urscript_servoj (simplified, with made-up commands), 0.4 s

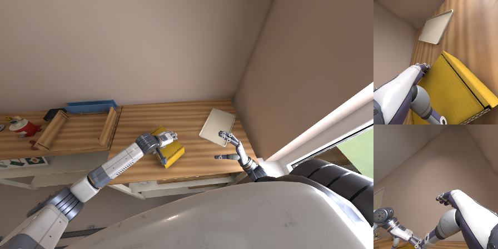R joints -39 25 7 103 -10 60 76, 328 -247 217, 56 82 -8, 51 -27 82, 96, tips 15 -12 123, 21 105 124, 4 106 126, -12 107 122, -28 103 103. L joints 35 24 -68 98 27 -56 -3, 486 -8 74, 23 16 -96, -41 91 5, 96, tips 15 35 107, 21 -122 114, 4 -123 114, -12 -120 113, -28 -115 94. Torso joints 857. Base. Head -18 53. Camera 120 -22 741, 57 -18 -80, -30 -95 0
right: servoj([-0.6827, 0.4358, 0.1294, 1.7944, -0.1697, 1.0454, 1.3194])
right: rq_move(0)
right: set_thumb([0.015, -0.012, 0.123])
right: set_index([0.021, 0.105, 0.124])
right: set_middle([0.004, 0.106, 0.126])
right: set_ring([-0.012, 0.107, 0.122])
right: set_little([-0.028, 0.103, 0.103])
left: servoj([0.6171, 0.4125, -1.1953, 1.7085, 0.4731, -0.9788, -0.0600])
left: rq_move(0)
left: set_thumb([0.015, 0.035, 0.107])
left: set_index([0.021, -0.122, 0.114])
left: set_middle([0.004, -0.123, 0.114])
left: set_ring([-0.012, -0.120, 0.113])
left: set_little([-0.028, -0.115, 0.094])
set_torso([0.857])
set_base([0.000, 0.000, 0.0000])
set_head([-0.3088, 0.9270])

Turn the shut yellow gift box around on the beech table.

right: servoj([-0.6821, 0.4362, 0.1292, 1.7948, -0.1699, 1.0439, 1.3198])
right: set_little([-0.028, 0.105, 0.102])
left: servoj([0.7632, 0.4672, -1.3268, 1.6375, 0.9163, -0.8204, -0.5847])
left: set_thumb([0.015, 0.031, 0.110])
left: set_index([0.022, -0.118, 0.117])
left: set_ring([-0.012, -0.120, 0.114])
left: set_little([-0.028, -0.115, 0.095])
set_head([-0.3098, 0.9269])
